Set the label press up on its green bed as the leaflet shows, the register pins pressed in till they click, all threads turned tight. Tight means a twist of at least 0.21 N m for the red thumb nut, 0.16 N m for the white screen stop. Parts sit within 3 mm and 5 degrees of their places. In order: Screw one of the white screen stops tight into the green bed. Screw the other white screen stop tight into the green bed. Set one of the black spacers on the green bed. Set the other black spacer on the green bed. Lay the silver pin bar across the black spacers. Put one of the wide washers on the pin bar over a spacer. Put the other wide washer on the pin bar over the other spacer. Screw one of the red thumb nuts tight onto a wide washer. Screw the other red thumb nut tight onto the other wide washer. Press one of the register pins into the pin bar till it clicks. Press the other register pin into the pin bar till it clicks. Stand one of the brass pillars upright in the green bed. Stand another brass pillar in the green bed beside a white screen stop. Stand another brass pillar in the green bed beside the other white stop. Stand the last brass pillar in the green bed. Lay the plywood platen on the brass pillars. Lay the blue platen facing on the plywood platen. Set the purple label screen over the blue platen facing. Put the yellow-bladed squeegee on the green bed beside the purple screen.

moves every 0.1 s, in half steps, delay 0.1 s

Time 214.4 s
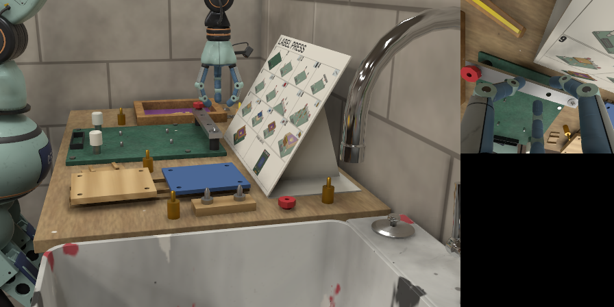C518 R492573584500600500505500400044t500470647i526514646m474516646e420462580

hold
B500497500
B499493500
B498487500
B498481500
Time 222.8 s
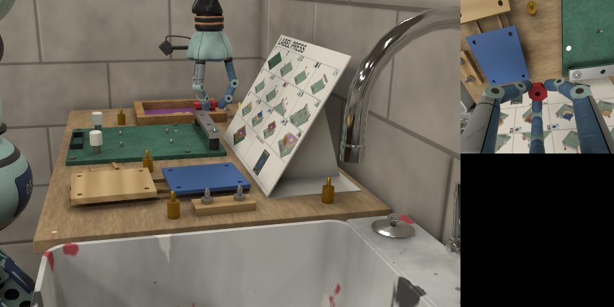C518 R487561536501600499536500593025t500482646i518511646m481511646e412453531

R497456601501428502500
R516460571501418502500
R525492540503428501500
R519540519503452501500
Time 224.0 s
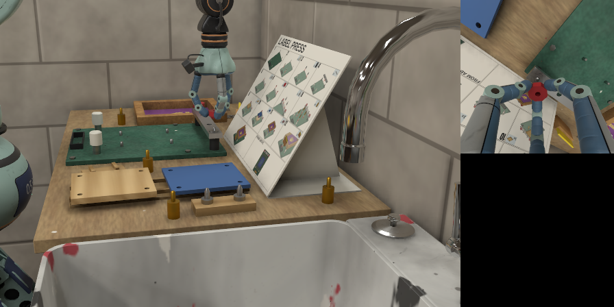C518 R490576556500600500463500593025t500482646i518511646m481511646e423462539

hold
hold
hold
R499504496
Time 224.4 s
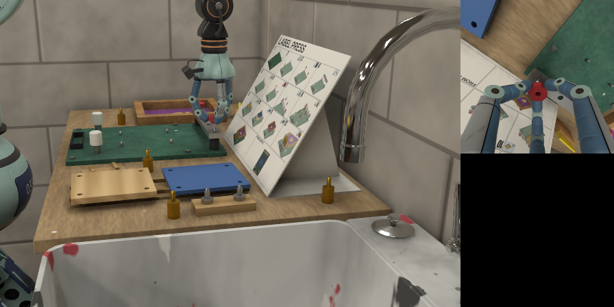C518 R490577556500600500464500593025t500482646i518511646m481511646e423462539

R498510494499498498500
R499510496
R499508498
R500508500
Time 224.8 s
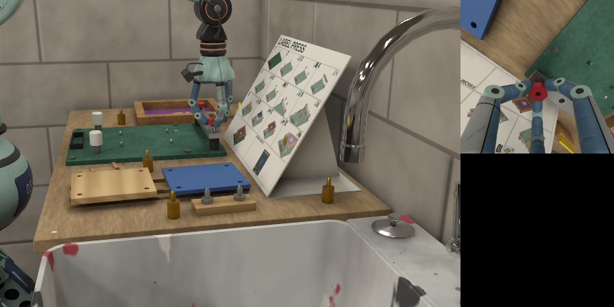C518 R490579555501600500463501593025t500482646i518511646m481511646e423462539

R500510500
R500508500
hold
hold
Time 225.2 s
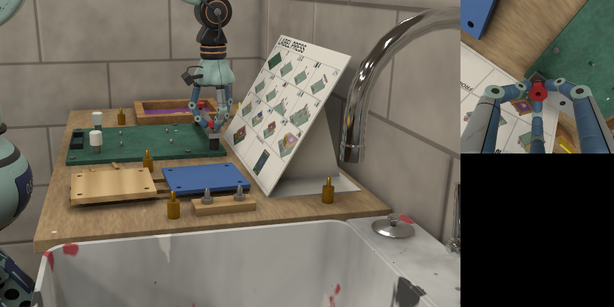C518 R490580556501600500463501593025t500482646i518511646m481511646e424463539

R498502501500548500500t499509496i487493494m515492492
R498502501500596500500t499507497i490494496m512493494
R498502501500610500500t499508496i489494495m513492493
R498502501500610500500t499509496i487493494m515491492
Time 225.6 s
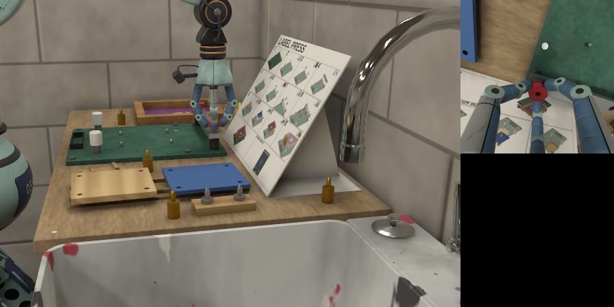C518 R489581556501600499507501600025t500482646i519511646m481511646e424463539

R498502501500612500500t499511495i485492493m517490491
R499502503500612500500t499512495i484492493
R499502503501612502500
R499502503501612502500
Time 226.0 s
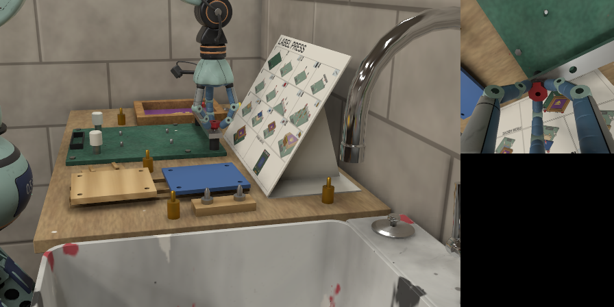C518 R489581556500600499580501560025t500482646i518511646m481511646e424463540

R499502503500612500500
R501502502499612498500
R501502502500612500500
R501502502502612499500
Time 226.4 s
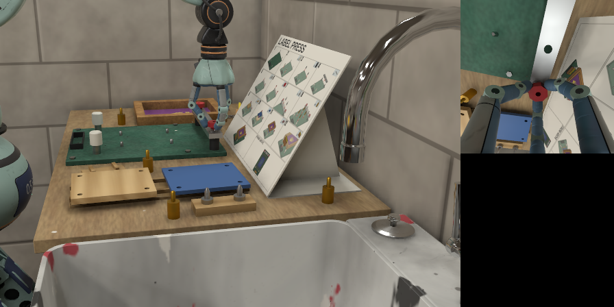C518 R489581556499600500596501471025t500482646i518511646m481512646e425463540

R503502501500612500500
R503502501500614500500
R503502501500612500500
R503502501500614500500
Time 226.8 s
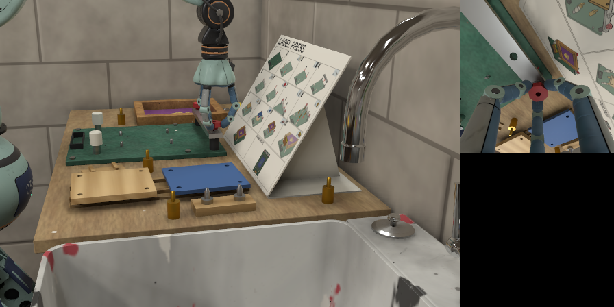C518 R489581557499600501550501414025t500482646i518511646m482512646e425464540

R504502499500612500500
R504502499500614500500
R502502499500612500500t499511495i484493492m516489491
R502502499500612500500
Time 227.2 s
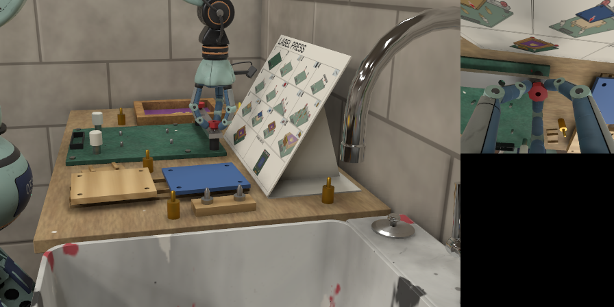C518 R490581557499600501458501409025t500482646i518511646m481511646e425464539

R501502497499610498500
R501502497499604498500
R502502499500566500500
R502502499500524500500
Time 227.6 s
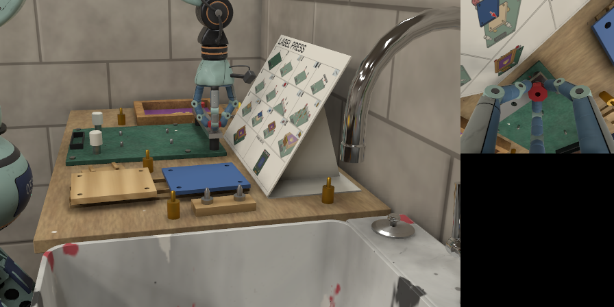C518 R490581556500600501410501457025t500482646i518511646m481511646e425463539

hold
hold
R501502502500500500500t499509496i489495495m513493494
Rt500503499i496498499m505497498
Rt500499500i501500500m499500500
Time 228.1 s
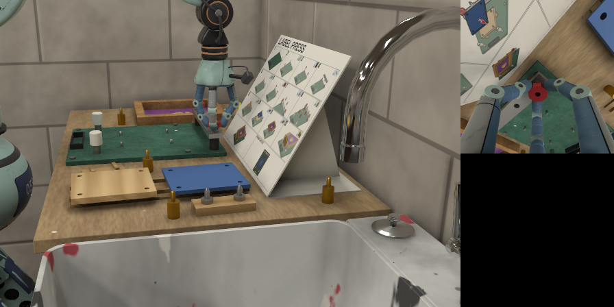C518 R490581556500600501409501459025t500482646i518511646m481511646e425463539

R500502500500490500500t500497500i502501500m497501500
R500502500500448500500t500495500i504502500m496502500
R500500500499404498500t500491500i506503500m494504500
R500498500499384498500t500491500i504502500m497503500
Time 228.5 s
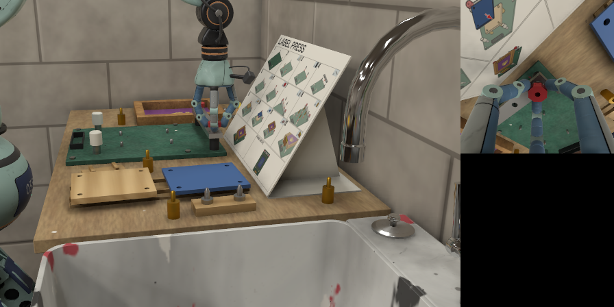C518 R490581556500600501416501445031t500478646i520512646m478512646e425463539

R500498500499380498500t500495500m499501500
R501500502500382500500t500499500
R500500500500380500500
R500500500499380498500t500501500
